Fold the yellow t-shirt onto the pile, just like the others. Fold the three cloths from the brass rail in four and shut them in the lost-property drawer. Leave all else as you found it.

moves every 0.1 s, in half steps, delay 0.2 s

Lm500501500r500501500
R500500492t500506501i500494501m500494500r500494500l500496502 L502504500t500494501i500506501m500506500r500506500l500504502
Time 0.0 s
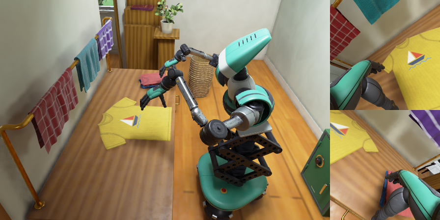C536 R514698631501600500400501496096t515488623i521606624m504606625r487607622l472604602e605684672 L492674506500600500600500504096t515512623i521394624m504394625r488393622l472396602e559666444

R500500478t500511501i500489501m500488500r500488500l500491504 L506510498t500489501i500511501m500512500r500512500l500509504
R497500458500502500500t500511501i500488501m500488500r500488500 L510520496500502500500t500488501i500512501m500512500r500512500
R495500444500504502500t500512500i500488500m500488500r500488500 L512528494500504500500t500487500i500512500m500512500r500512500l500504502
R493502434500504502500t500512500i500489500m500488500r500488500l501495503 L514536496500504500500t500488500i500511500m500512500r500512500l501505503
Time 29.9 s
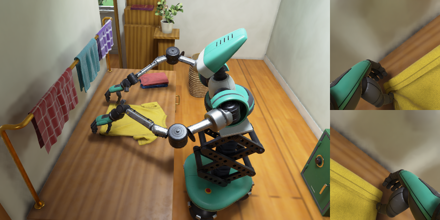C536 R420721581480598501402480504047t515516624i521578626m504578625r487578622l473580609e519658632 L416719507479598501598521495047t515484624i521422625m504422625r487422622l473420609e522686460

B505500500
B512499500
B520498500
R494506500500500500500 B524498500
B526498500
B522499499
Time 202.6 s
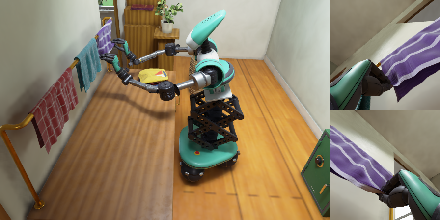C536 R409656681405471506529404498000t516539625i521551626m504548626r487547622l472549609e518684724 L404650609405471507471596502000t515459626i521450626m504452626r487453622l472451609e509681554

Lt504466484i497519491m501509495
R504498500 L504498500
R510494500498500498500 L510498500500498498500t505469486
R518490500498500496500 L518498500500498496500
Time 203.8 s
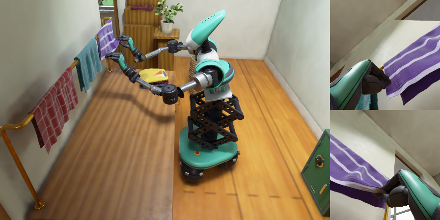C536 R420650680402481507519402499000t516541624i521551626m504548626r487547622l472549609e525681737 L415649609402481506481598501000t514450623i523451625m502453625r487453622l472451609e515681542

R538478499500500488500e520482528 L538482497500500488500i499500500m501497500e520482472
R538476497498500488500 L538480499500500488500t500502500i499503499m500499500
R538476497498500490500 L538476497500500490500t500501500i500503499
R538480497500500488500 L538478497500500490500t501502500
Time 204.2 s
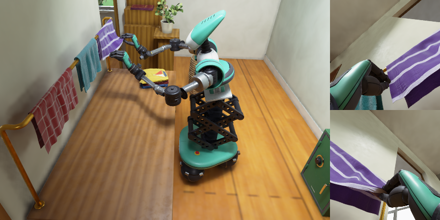C536 R428646680401489507511401499000t516541624i521552626m504548626r487547622l472549609e529678742 L423647608401489507489599501000t514453623i522447626m504451625r487449622l472447609e519678536

R538478499500500488500 L536474497498500488500t501501500m499498501
R536478497500500490500 L536472497498500488500
R536478497500500490500 L536472497500500490500t501501500
R530482500500500490500 L532474498500500492500
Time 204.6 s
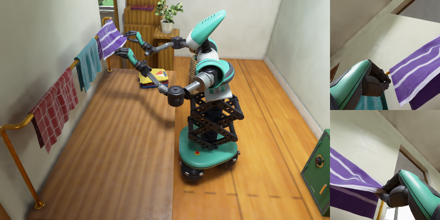C536 R435642679400497507503400500000t516541624i521552626m504548626r487547622l472549609e533676746 L430642608400497507497600500000t514453622i523448626m503451625r487449622l472447609e523675531

R524484500500500492500 L524480498500500494500
R516492500e506488506 L516486500500500494500t501501500
hold
R502498500
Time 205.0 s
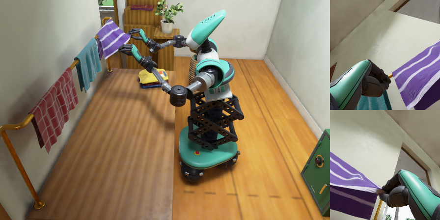C536 R441639679400503507497400500000t516541624i521552626m504548626r487547622l472549609e535674748 L436638607400503507503600500000t514454622i523448626m503451625r487449622l472447609e525673529

Lt501501500i500501500
hold
hold
L496504500500500506500t500503500i501499500m499497501r500498500l500499500
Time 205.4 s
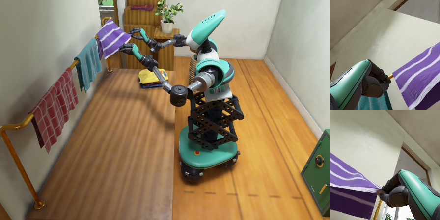C536 R442639679400503507497400500000t516541624i521552626m504548626r487547622l472549609e535673748 L436638607400504507504600500000t514454622i523448626m503450625r487449622l472447609e525673529

L490510502500500512500t500514502i501490502m499488502r499488501l499490502
L482520504502500518500t500529502i501474502m499476502r500477501l498478502e486514514
L478524506502500524500t501532501i502469501m500471501r500476500l500476500e480516520
L476528508500500526500i500477499m501482499r501484499l502480498
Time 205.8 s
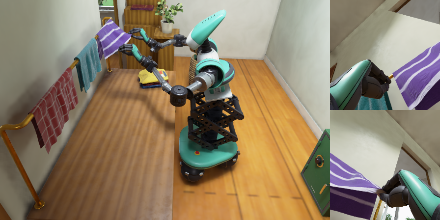C536 R442639679400503507497400500000t516541624i521552626m504548626r487547622l472549609e535673748 L435639607400499507499600500005t514463623i523445627m502442627r487442622l471441611e524675530

L474530506500500528500i498488497m502490498r501490499l501488498
L476528506502500530500t500503500r500493499l501494499
L476530508502500530500i498498499r500496500
R500500500 L476528508502500530500t500499500i499500499
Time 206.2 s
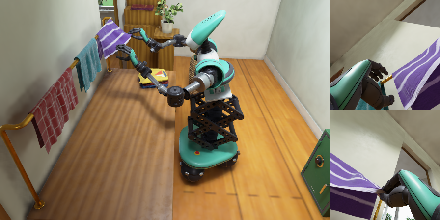C536 R442639679400503507497400500000t516541624i521552626m504548626r487547622l472549609e535674748 L430644609402480506480598501058t514490624i523417627m503418626r488420622l472416610e519680536

L476528508502500530500
L480528508502500528500i499501499
L482524508500500526500t501499501
L486518506500500520500
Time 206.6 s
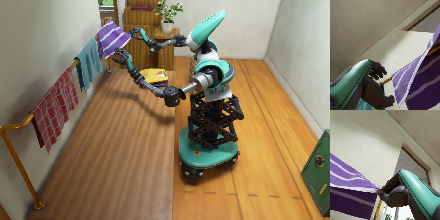C536 R441639679400503507497400500000t516541624i521552626m504548626r487547622l472549609e535674748 L425649610409459506460591503058t514490624i522417626m504417626r488417622l472415609e514685545

L490512504500500514500
L494506502500500508500
hold
hold
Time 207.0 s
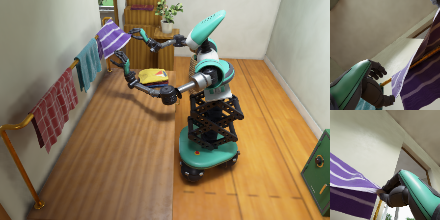C536 R441639679400503507497400500000t516541624i521552626m504548626r487547622l472549609e535674748 L423652612415448506448585503057t515489625i521417625m504417626r488417622l472415609e511687552

L502498500
hold
L496498500
L490498500
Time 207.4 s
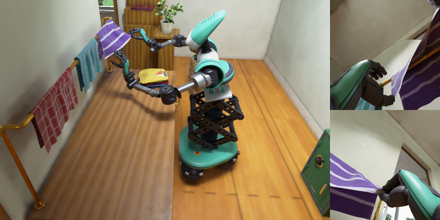C536 R441639679400503507497400500000t516541624i521552626m504548626r487547622l472549609e535674748 L423652612415447506447585503057t515489625i521417625m504417626r488417622l472415609e511687552

L484496500
L478496500
L474496500
L474496500
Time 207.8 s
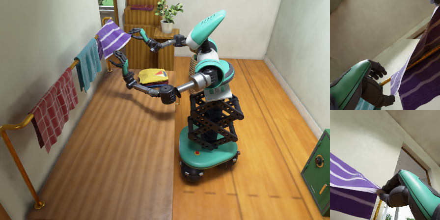C536 R441639679400503507497400500000t516541624i521552626m504548626r487547622l472549609e535674748 L420652612415447506447585503057t515489625i521417625m504417626r488417622l472415609e510687555

L474496500
L474494500
L480486500
L488478500e494484510
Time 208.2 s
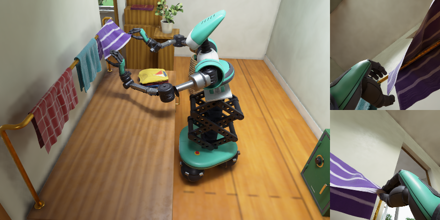C536 R441639679400503507497400500000t516541624i521552626m504548626r487547622l472549609e535674748 L415651612415447506447585503057t515489625i521417625m504417626r488417622l472415609e508686559

L496472498e496482500
L500472500
L502474500
L502474500
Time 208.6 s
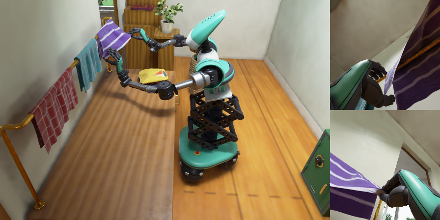C536 R442639679400503507497400500000t516541624i521552626m504548626r487547622l472549609e535674748 L413647612415447506447585503057t515489625i521417625m504417626r488417622l472415609e507683560

L502478498
L502484500
hold
hold
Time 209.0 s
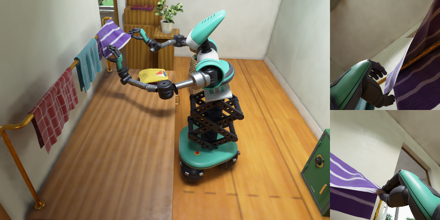C536 R441639679400503507497400500000t516541624i521552626m504548626r487547622l472549609e535674748 L413642612415447506447585503057t515489625i521417625m504417626r488417622l472415609e507682559

L502498500
L502498500
Lt500499499i500502500m500502499r500502500l500501500
L500502500t500496499i500505500m500506499r500505500l500505500
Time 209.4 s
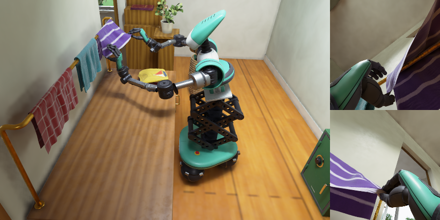C536 R441639679400503507497400500000t516541624i521552626m504548626r487547622l472549609e535674748 L413642612415447506447585503057t515489625i521417625m504417626r488417622l472415609e507682559

L498504500t500496500r500505500
L496504500t500495500i500505500m500505500r500505500l500504500
L498504500t500496500i500505500m500505500r500505500l500504500
L498504500t500496500i500505500m500504500r500505500l500504500
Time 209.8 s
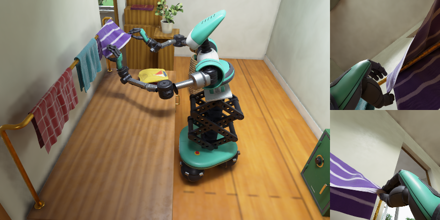C536 R441639679400503507497400500000t516541624i521552626m504548626r487547622l472549609e535674748 L413642612415447506447585503049t515486624i521422625m504422625r488422622l472420609e507682560

L498506500t500496500i500504500m500505500r500505500l500504500
L496504500t500496500i500504500m500504500r500505500l500504500
L498504500t500496500i500504500m500504500r500505500l500505500
L498504500t500496500i500504500m500504500r500506500l500505500
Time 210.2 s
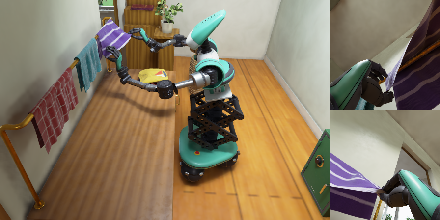C536 R441639679400503507497400500000t516541624i521552626m504548626r487547622l472549609e535674748 L412643612415447506447585503038t515481624i521428625m504428625r488428622l472425609e507682560

L498506500t499496500i500504500m500504500r500506500l500505500
L498506500t499496500i500504500m500504500r500506500l500505500
L498504500t500496500i500504500m500504500r500506500l500505500
L498504500t500496500i500504500m500504500r500506500l500505500
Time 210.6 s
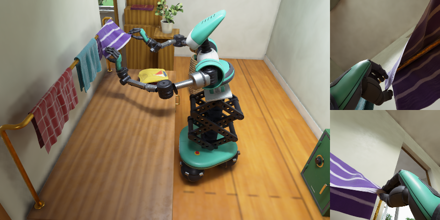C536 R441639679400503507497400500000t516541624i521552626m504548626r487547622l472549609e535674748 L411644612415447506447585503028t515476624i521433625m504433625r488435622l472431609e507683561

L496504500t500496500i500504500m500504500r500506500l500506500
L496504500t500496500i500504500m500505500r500506500l500506500
L498504500t500495500i500505500m500505500r500506500l500506500
L498504500t500495500i500505500m500505500r500506500l500506500
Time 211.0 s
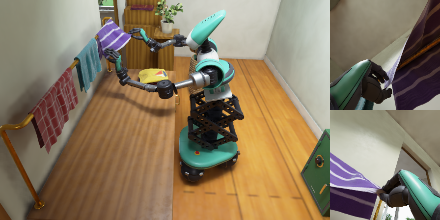C536 R441639679400503507497400500000t516541624i521552626m504548626r487547622l472549609e535674748 L410645612415447506447585503018t515471624i521438625m504438625r488443622l472438609e507683562

L498504500t500495500i500505500m500505500r500506500l500506500
L498504500t500495500i500505500m500505500r500506499l501506500
L498506502t500495500i500505500m500505500l501506500
L498504502t500495500i500505500m500505500
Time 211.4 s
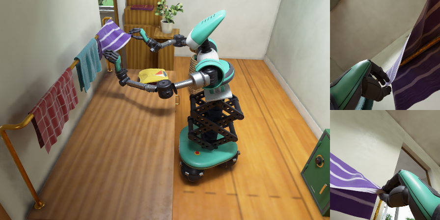C536 R441639679400503507497400500000t516541624i521552626m504548626r487547622l472549609e535674748 L410646612415447506447585503006t515465624i521444625m504445625r488450622l472446610e506684563

L498504500t500495500i500506499m500505500
L498502500t500495500i500506499m500505500
Lt500493500
hold
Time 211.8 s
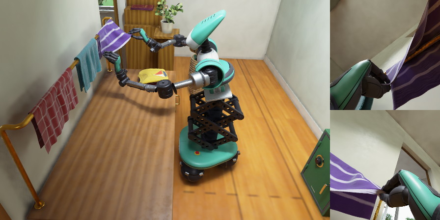C536 R441639679400503507497400500000t516541624i521552626m504548626r487547622l472549609e535674748 L409648612415447506447585503000t515462625i521448626m504451626r488453621l473451610e506684564

Lt501486495i499508497m501504498
Lt503475489i499514494m501507496
Lt504463483i498520491m501510494
Lm501509495
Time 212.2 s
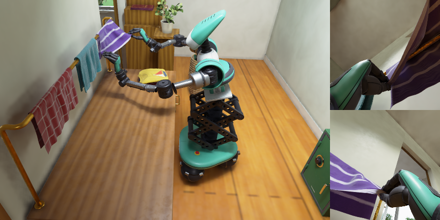C536 R441639679400503507497400500000t516541624i521552626m504548626r487547622l472549609e535674748 L409648612415447506447585503000t515461626i521450625m504452626r488453621l473451610e506684564

Li496516492
L508498498502500496500t505468485
L518494496500500490500i497519491
L532490494500500484500
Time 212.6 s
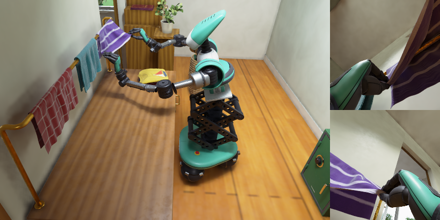C536 R441639679400503507497400500000t516541624i521552626m504548626r487547622l472549609e535674748 L409648612415447506447585503000t513455624i521449626m502453625r488453621l473451610e506684563

L542486491500500480500
R502498500500500502500 L548482491498500476500e531486426
R500498500 L550480491498500474500e535482427
L552476491498500474500
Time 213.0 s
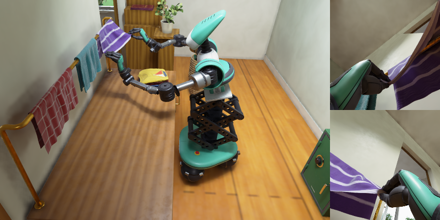C536 R441639679400503507497400500000t516541624i521552626m504548626r487547622l472549609e535674748 L415646611409458506458591503000t513453624i523449626m502453626r488453621l473451610e511683550

R500498498500500502500 L552476491498500472500
L550472493498500472500
R502498498500500502500 L548472495500500474500
L546472495500500474500
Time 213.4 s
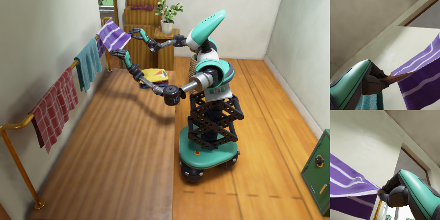C536 R441639679400501507499400500000t516541624i521552626m504548626r487547622l472549609e535674748 L425642609403477506477597501000t514453624i523449626m502452626r488453621l473451610e519680537

R502498500 L546472493498500472500
R502494500500500498500 L544470495498502474500e526468470
R506488498498500492500 L544468495500502478500e522466476
R512482498498500486500 L542468497500500480500
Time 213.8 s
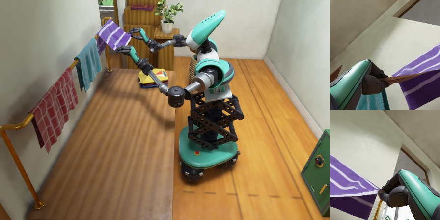C536 R441639679400501507499400500000t516541624i521552626m504548626r487547622l472549609e535674748 L435638608400496506496600500000t514452624i523448626m502452626r488453621l473451610e524675530

R520474498500500484500 L540464497500498480500
R530464498500500482500 L538460497498500480500
R538460499500500480500 L536458497498500480500
R544456499500500480500e512462508 L536456497500500482500
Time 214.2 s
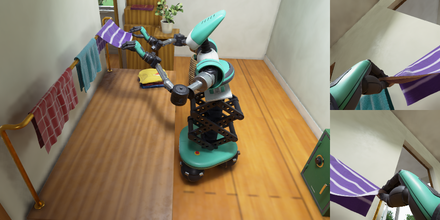C536 R444635678401510507490401501000t516541624i521552626m504548626r487547622l472549609e536670749 L443632607401511507511599499000t514452624i523448626m502452626r488453621l473451610e528669527

R548452497498500482500e510460506 L536456497500500482500
R550450497498500482500e508462502 L536458497500500482500
R550452497500500480500e510462504 L538458497500500480500
R550454499500500480500 L538460497500500480500
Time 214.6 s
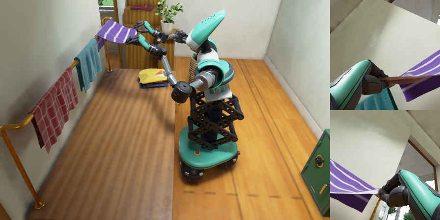C536 R453626678403523506477403502000t516541624i521552626m504548626r487547622l472549609e538663750 L450624607403524507523597498000t514452624i523448626m502452626r488453621l473451610e529663525

R548458497500502480500 L538464499498500480500
R544464497498500480500 L538466497498500482500
R542468497498500480500 L540468497500500480500
R542470497498500480500 L542468497500498478500
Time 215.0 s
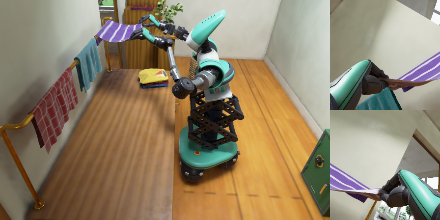C536 R463618677407536507464407502000t516541624i521552626m504548626r487547622l472549609e539656750 L458617606407537506537593497000t514452623i523448626m502452626r488453621l473451610e530657526

R544470497500500480500 L544468497498498478500e504462508
R544472497500500478500 L546472497498500480500e506464508
R546474497500500478500e502460488 L546474497500500480500e506466510
R544476495498500480500 L544476497500500480500
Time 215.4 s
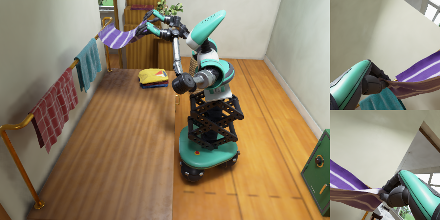C536 R472613677413549506451413503000t516542624i521552626m504548626r487547622l472549609e539649748 L467611605413550506550587496000t514451623i523448626m502452626r488453621l473451610e531650527

R542476497498500482500 L542476497498500482500
R536484497500500484500 L534482498498500484500
R526488500500500488500 L526486500500500488500
R514492500500500492500 L514492500500500492500
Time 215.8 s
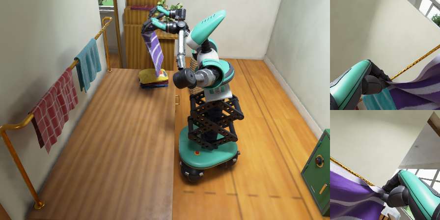C536 R481608676421561505439421504000t516542624i521552626m504548626r487547622l472549609e539643745 L476607605421561505561579495000t513451623i523448626m502452626r488453621l473451610e531644529

R506496500
hold
hold
R500500500
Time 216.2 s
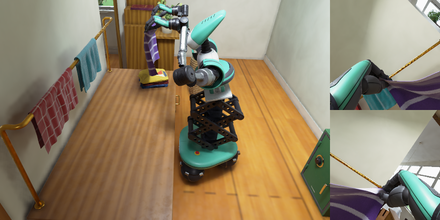C536 R484607676424565505436424504000t516542624i521552626m504548626r487547622l472549609e539641744 L479606605424564505564576495000t513451623i523448626m502452626r488453621l473451610e531643530

hold
B500501500
B497505500
B494511500
